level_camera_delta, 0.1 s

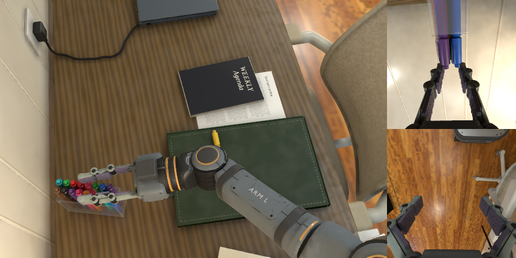R 857 768 430, 0 100 0, -99 0 -17, 106. L -205 687 216, -98 12 -13, 12 -4 -99, 29. Camera 1587, -1 90 44, 100 2 0

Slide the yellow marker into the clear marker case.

R500500500500500500500 L503481508488511485502
